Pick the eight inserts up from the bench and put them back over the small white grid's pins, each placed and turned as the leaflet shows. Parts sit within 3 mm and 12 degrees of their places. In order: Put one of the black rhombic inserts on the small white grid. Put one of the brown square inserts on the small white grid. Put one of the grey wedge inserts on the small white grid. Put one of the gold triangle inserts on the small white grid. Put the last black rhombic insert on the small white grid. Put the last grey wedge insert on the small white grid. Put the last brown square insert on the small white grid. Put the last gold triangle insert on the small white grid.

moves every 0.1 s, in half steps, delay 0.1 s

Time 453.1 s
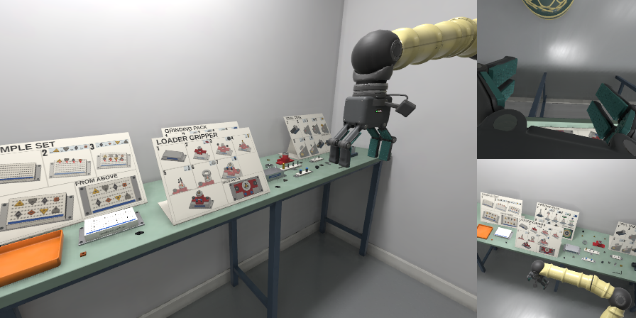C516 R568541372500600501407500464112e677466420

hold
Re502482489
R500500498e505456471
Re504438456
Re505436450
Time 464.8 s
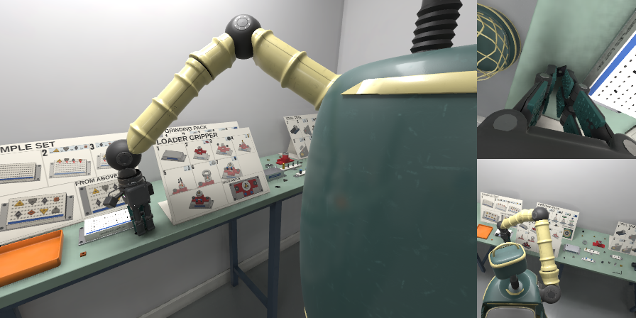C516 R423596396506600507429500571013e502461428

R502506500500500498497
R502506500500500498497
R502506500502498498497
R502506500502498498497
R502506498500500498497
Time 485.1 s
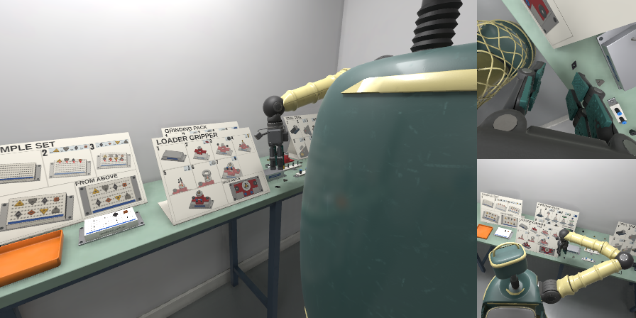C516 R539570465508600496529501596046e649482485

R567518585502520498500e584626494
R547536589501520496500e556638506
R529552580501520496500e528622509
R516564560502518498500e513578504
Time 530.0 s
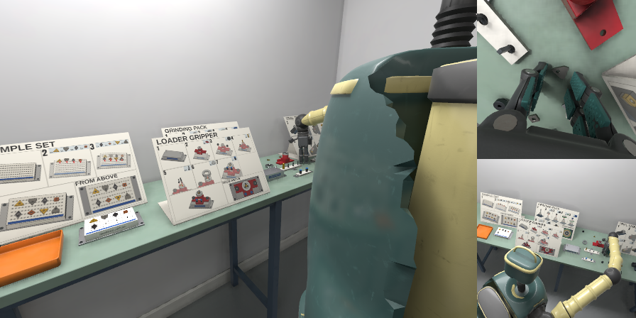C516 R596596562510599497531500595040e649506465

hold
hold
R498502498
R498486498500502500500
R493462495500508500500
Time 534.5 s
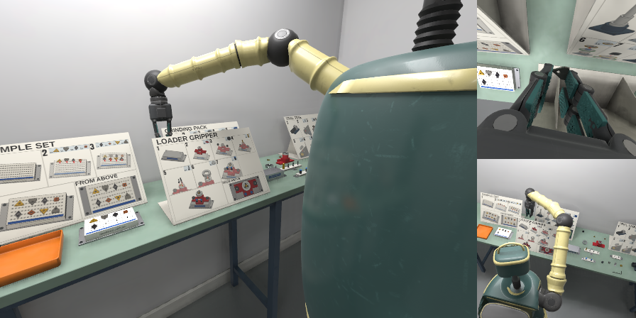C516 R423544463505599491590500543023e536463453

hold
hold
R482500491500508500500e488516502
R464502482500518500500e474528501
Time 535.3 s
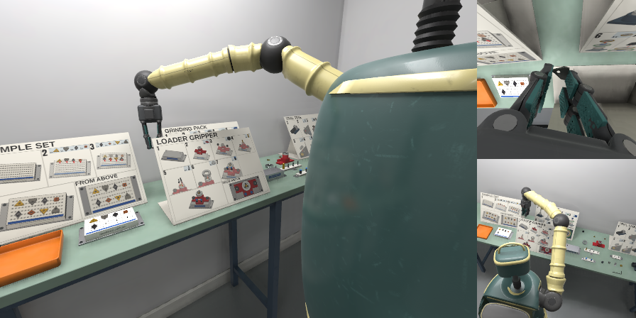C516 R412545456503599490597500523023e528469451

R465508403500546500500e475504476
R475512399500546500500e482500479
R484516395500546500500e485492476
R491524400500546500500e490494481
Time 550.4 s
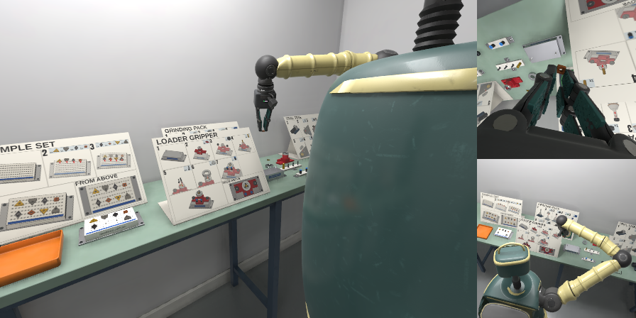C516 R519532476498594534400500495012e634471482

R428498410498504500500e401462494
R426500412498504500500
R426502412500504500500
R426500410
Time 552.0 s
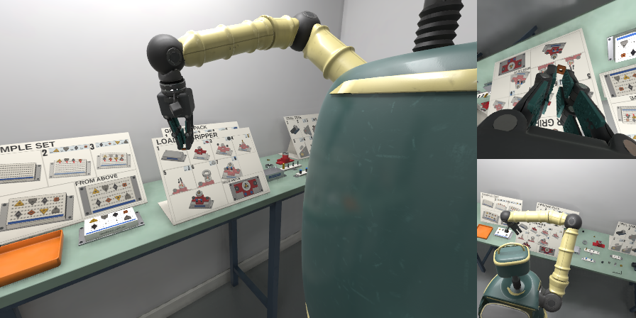C516 R455533406503594533400501506012e550451452

R410506434
R409510440500502500500
R403514451500504502500
R399522462500504502500
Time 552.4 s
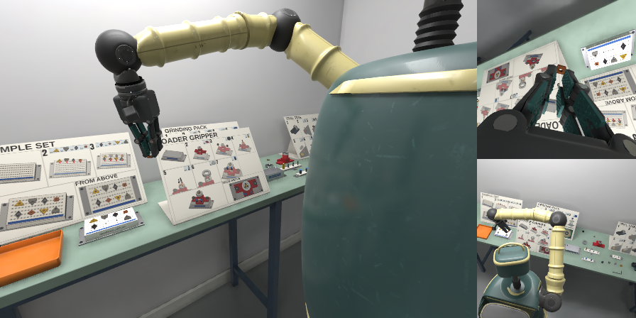C516 R433535390504594533400501510012e526456434

R399534485
R404550508500502502500
R418566530498504502500
R432578537
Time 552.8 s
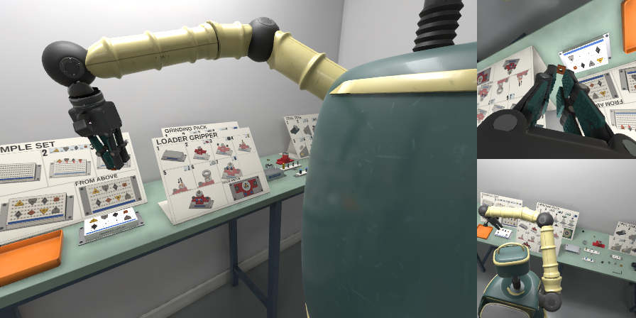C516 R414542387505594533401501512012e513464427

R444588539501502504500
R454596535503504504500
R461600532502504502500e465578511
R466602527e467592520
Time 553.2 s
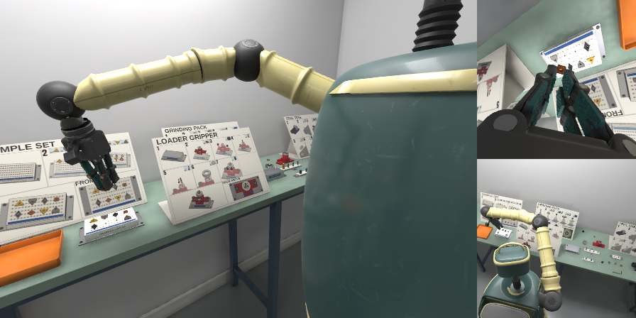C516 R401560395506594533401501515012e504478426

R474594523500502502500e474578515
R481580518500504502500e482568514
R490558512e487564519
R496542509e493546516
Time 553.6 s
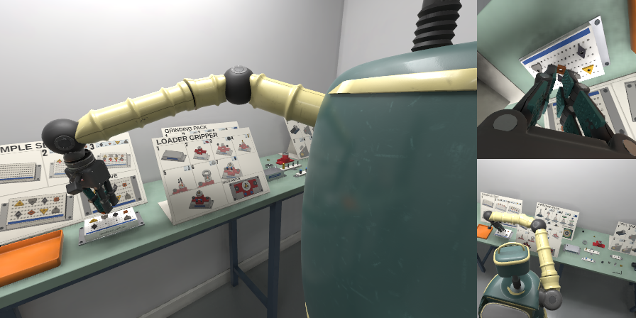C516 R395580399506594533402500517012e497496428

R499522506
hold
hold
hold
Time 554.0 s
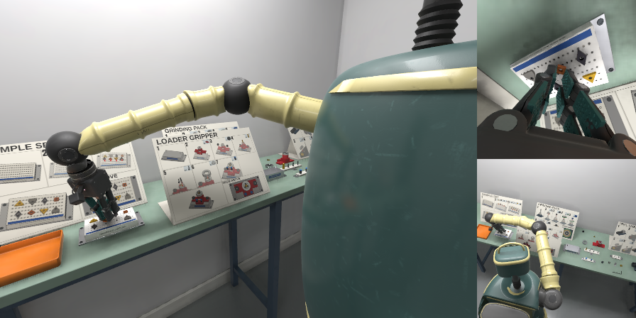C516 R395586400506594533402500518012e497502430

hold
R500500500
R500502498
R498508498
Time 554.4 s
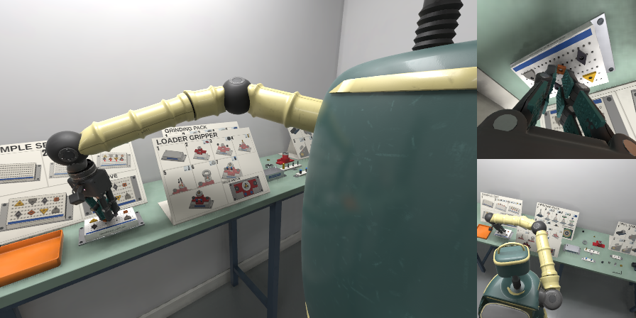C516 R395586400506594533402500518012e497502430

R496510499
R498508500
R500506500
R502508500
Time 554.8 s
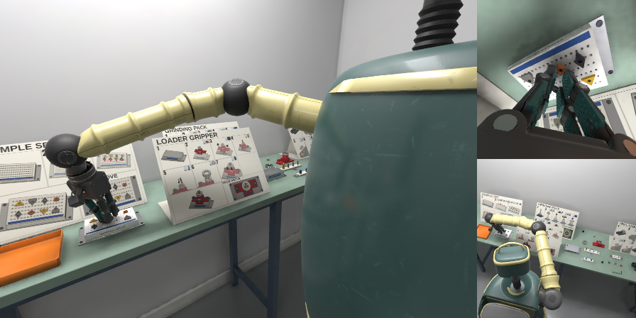C516 R394587400506594533402500518012e496503430

hold
R500504500
hold
hold
R500500500
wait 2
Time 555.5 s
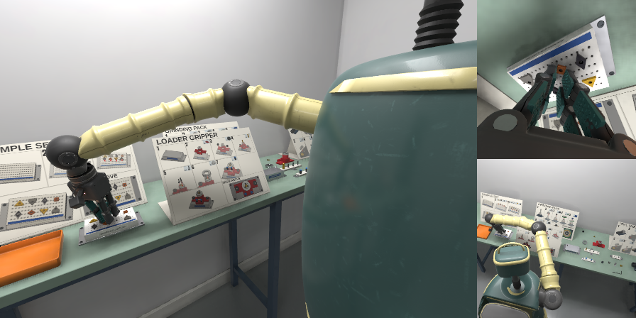C516 R394588400506594533402500517012e496503430

hold
R500500500500500500510
R500500500500500500505
hold
hold
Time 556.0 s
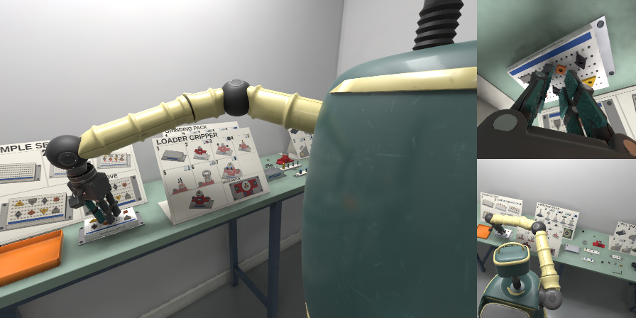C516 R394588400506594533402500517018e496503430

R502492498
R509474492
R523452481500500500523
R542434464498500500500
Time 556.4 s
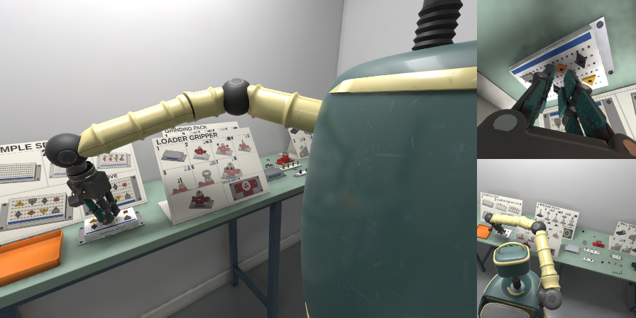C516 R395585399506594533402500517018e497500431

R558428450
R566434443498500500500
R574444437498500498500
R577454434496500499500
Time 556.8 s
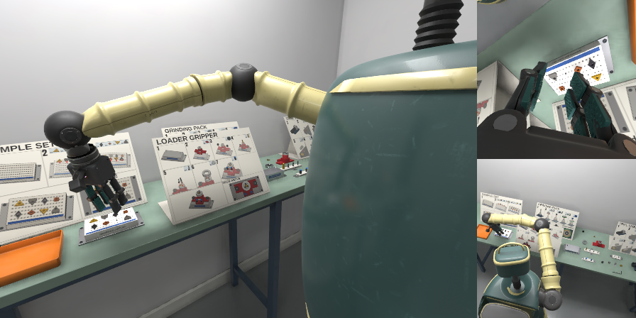C516 R408570387505595532401499517041e504488434

R584462437
R592470446
R600478459498500498500
R606484478496502499500
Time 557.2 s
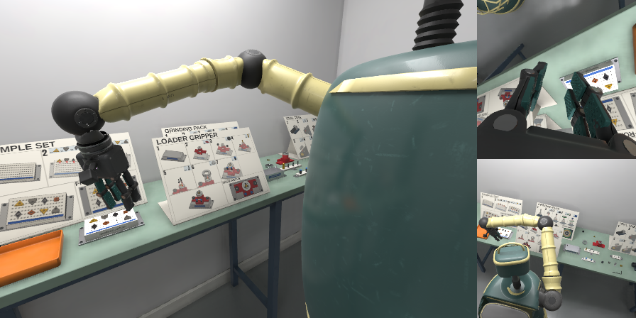C516 R427563375504595531401499517041e511479437

R608486500
R608490524495500497500
R606494541
R600496552
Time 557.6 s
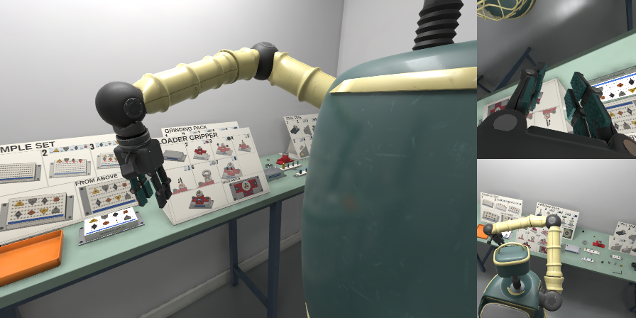C516 R450560376504596528401499517041e524473450

R595496559498500498500
R590498566496500499500
R587498573
R582498578498502498500
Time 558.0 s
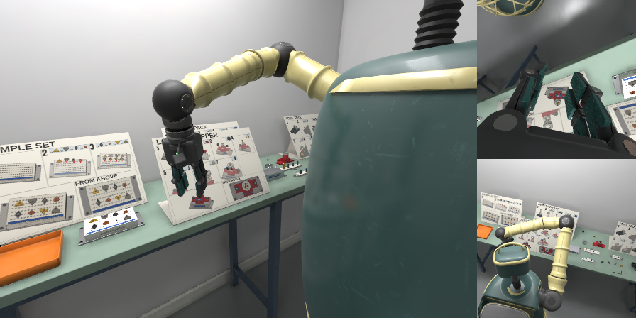C516 R470560389503596526401499516041e544471465

R580500580498502498500
R579500583498500498500e608514565
R577498583498500498500e611518560
R575500585e616518553
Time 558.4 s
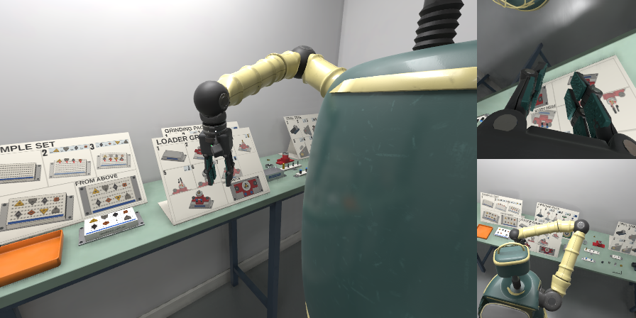C516 R487559406503597524401499516041e567473479

R575500585498500498500e621520548
R573500586e624524544
R572500588e625526535
R570500589498500498500e628530529
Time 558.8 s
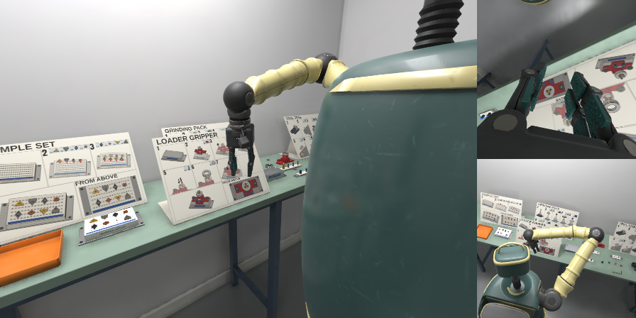C516 R502559422503597523401499516041e587477486

R568498589e628532522
R568500591e629536516
R568502591498500498500
R566500591
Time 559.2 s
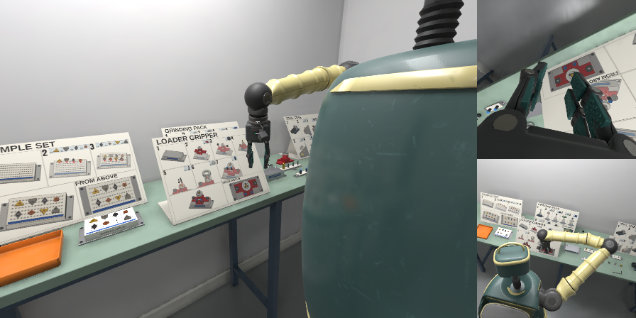C516 R517559441503598521401500516041e616484491

R565500594
R563498594500500500500e612544491
R561500594498500500500
R561500596
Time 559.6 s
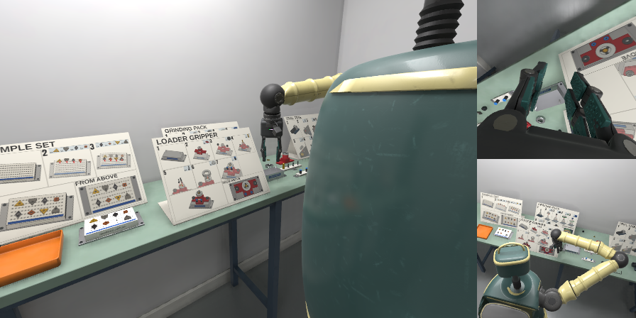C516 R533559463503598519401500516041e648496489

R559500595
R555498595500500500500
R553500598498502498500e568542481
R554500600e557538481
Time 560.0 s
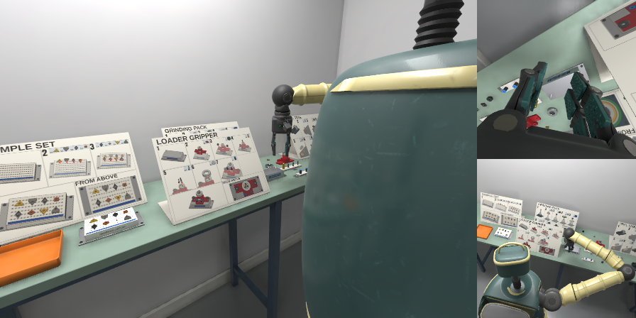C516 R544559481502598518401499516041e662502485

R550500602500500500500
R546498601500500500500
R539498600498500500500
R536500605
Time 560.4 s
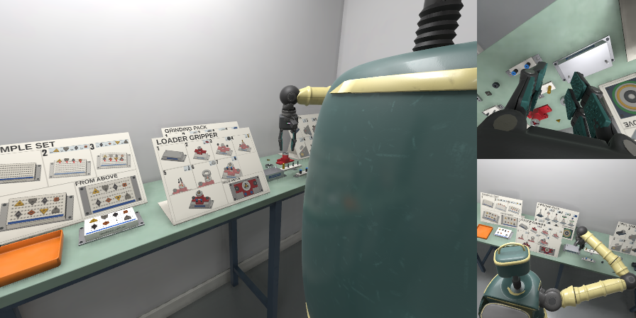C516 R557559505502599515401500516041e674509480

R531500608500500500500
R523500610500500500500
R515500609
R505500611500500500500e469500518
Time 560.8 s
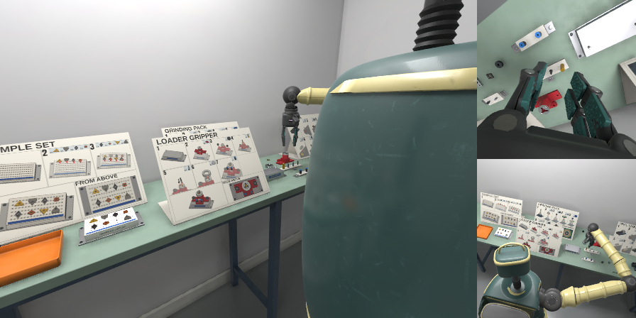C516 R563559529502599513401500516041e674510480

R495500611e456500525
R484502611500500500500
R474502609500500500500
R463506605500500500500
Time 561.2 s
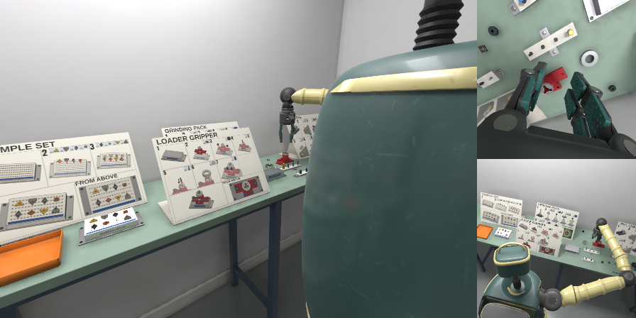C516 R563560550502599511401500516041e666510485

R456516600
R452538589502500500500
R452558578500500500500
R452574566
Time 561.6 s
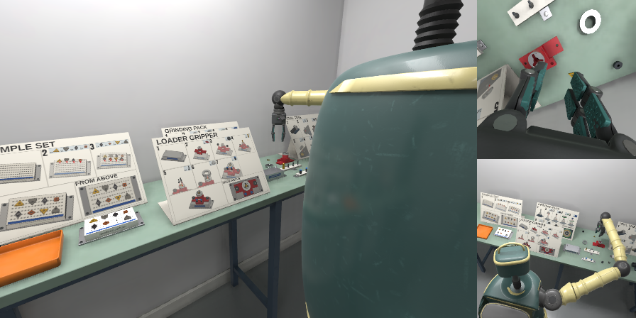C516 R555564571502600510401500516041e648508492

R456580555
R465578541
R477566527
R485550515
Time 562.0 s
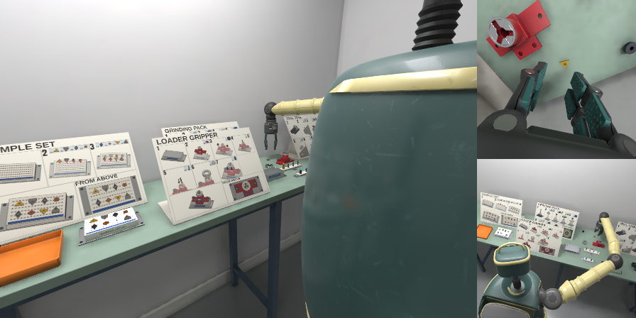C516 R546582585502600508401501516041e631515497

R493532505
R496514501
hold
hold
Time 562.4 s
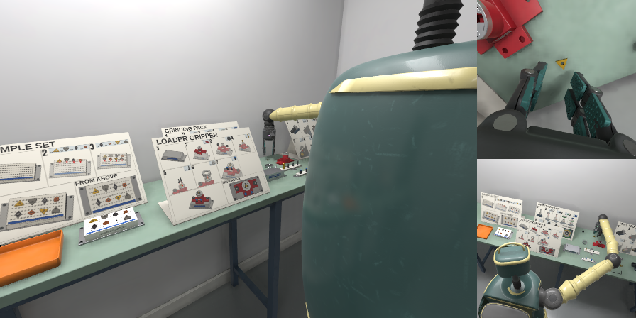C516 R545588586502600509401500516041e630517498

hold
hold
hold
R498498498
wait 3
R499516494500496500494e508512499
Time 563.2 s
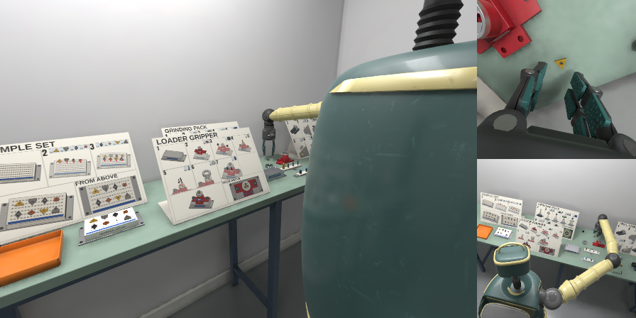C516 R545588586502600510401500516041e630517498

R500534492500494500500e510522500
R501536494500496500500
R502528498
R500518498
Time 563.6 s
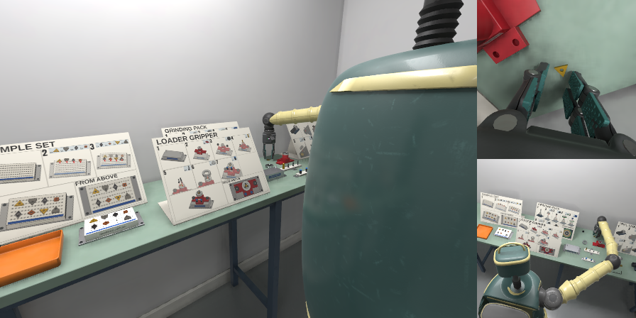C516 R545595585502600510401500513035e631521498

R500510498
hold
R500502500
R500502500500500500480
hold
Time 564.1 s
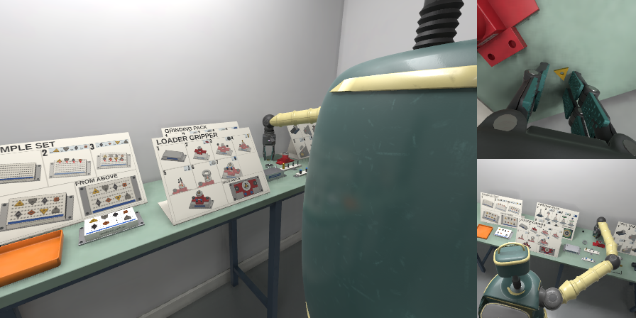C516 R545596585501600510401500513035e630521498

hold
hold
R498488498
R498466498
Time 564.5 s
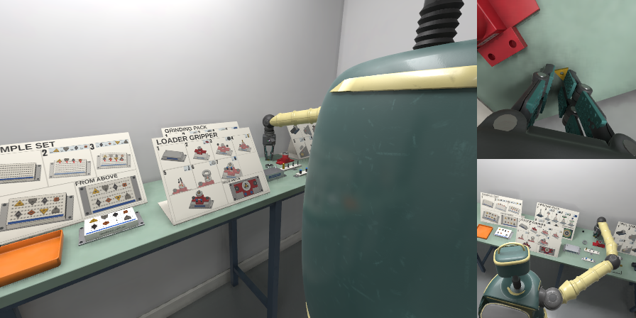C516 R545596585502600509401500513018e631521498

R497436496502502500500
R497408493502506500500
R494392491500508500500
R494388491500508500500
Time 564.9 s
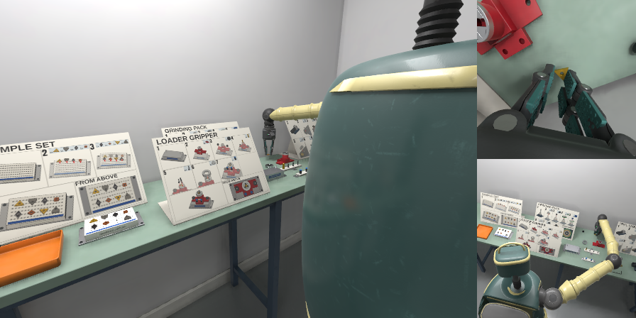C516 R545584585502599511401500515018e632516497

R492390491500508500500
R492390491500508500500
R492390489500506498500
R489392486500506498500
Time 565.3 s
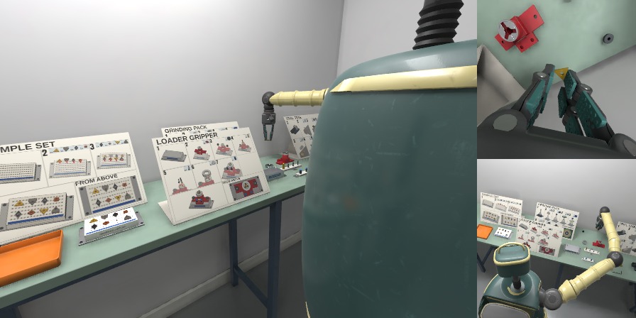C516 R544560583502599511402499521018e631506496

R487392484502508500500
R486392482502508500500e482464493
R479396474500508498500e478464490
R468408461500508498500
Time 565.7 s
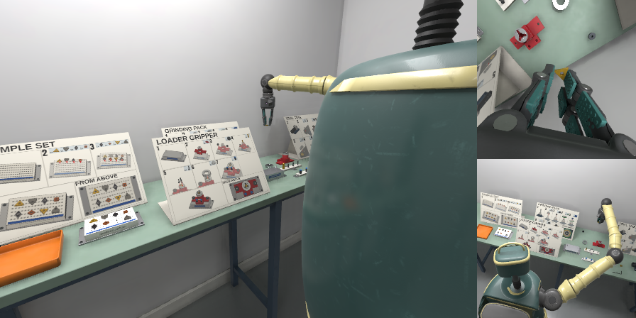C516 R541534579503599511404499527018e627495493

R457424445500508500500
R445444427500506500500
R440464418500506498500
R435476415500508498500
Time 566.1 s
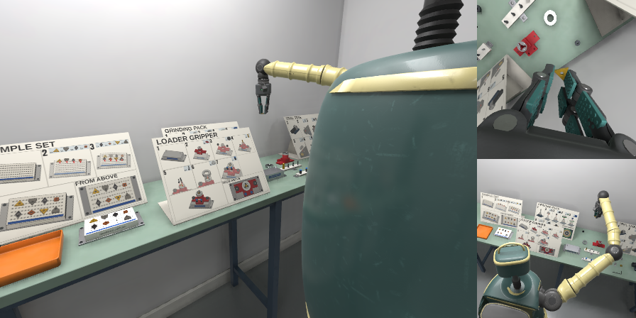C516 R531519566504599512405500532018e623487491

R433486413500508500500
R433490413500508500500
R434492411498508500500
R432494411498506500500
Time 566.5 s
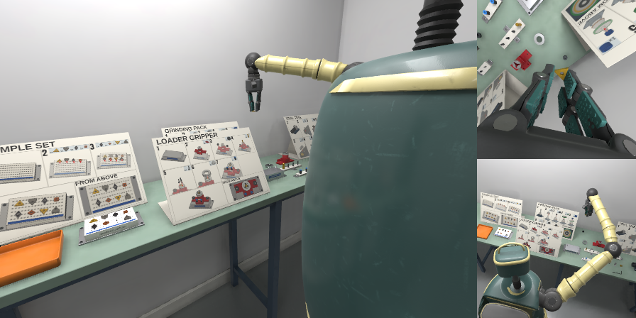C516 R518516550505599512407500537018e620484490

R432496411500506500500
R433496413500508500500
R433496413500508500500e458488496
R432496411500508500500
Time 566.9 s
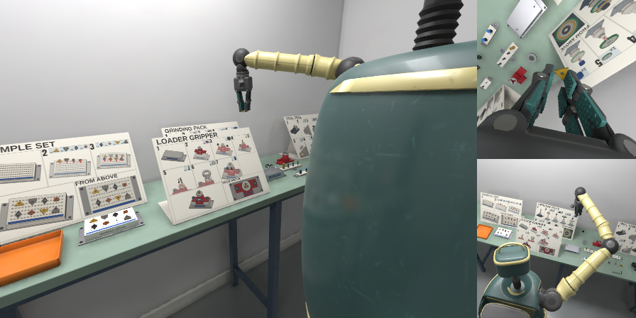C516 R504515532506599513409500542018e613479489

R435498413500508500500
R435498413498508500500
R432498411498506500500
R432498411500506500500
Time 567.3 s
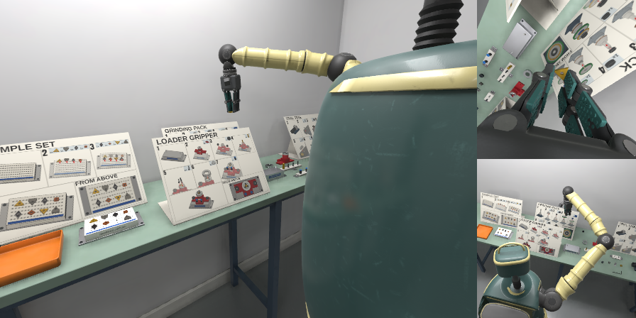C516 R489515513507599512412500548018e602476487

R434498411500508500500
R435498413500508500500
R435500413500508500500
R433500413500506500500e433490478
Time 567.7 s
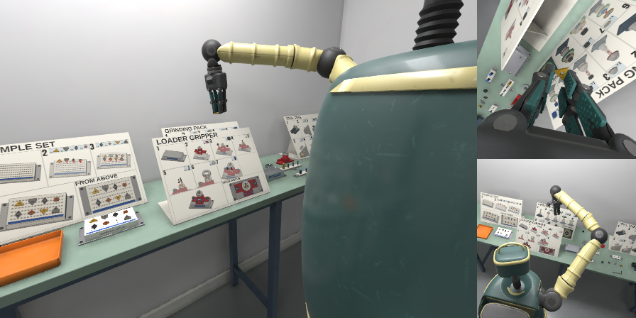C516 R473515492508599512415500553018e585470482

R435500413500506500500e430490477
R435502413500508500500e432488472
R434500411500508500500
R435500413500508500500
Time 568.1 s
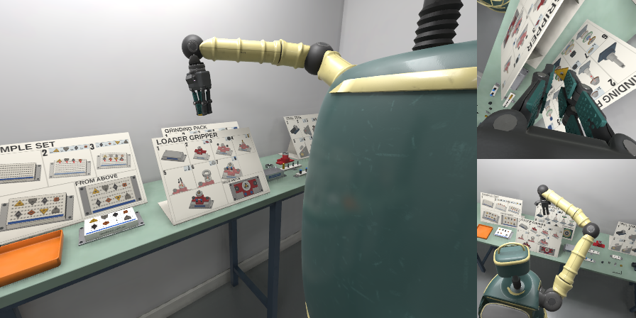C516 R460515475509599512418500557018e574468478

R435502413500508500500
R435504413500506500500
R435504413500506500500
R435502413500508500500
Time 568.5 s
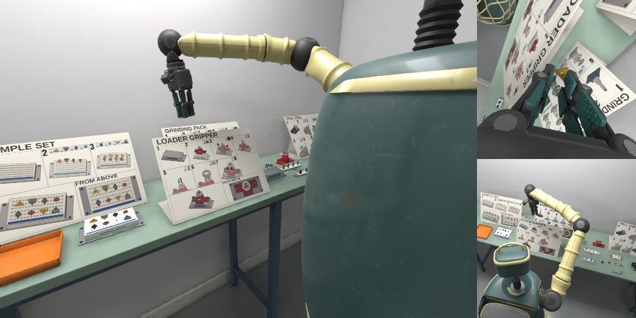C516 R445515457510599512421500562018e558465469

R435504413500508502500
R435506413500506502500
R435506413500506500500
R435508413500508500500
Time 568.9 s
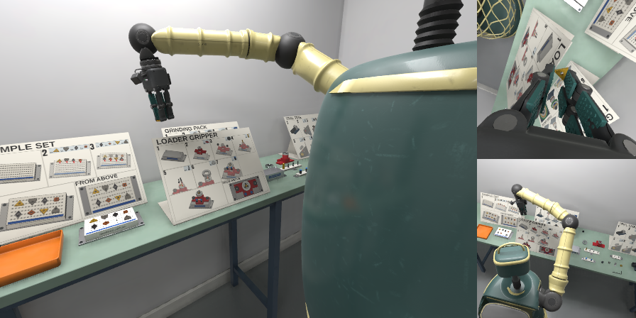C516 R431516438511599512425500566018e541464458

R436514412500508500500
R437520414502508500500
R440534420502508502500
R445554427500506502500
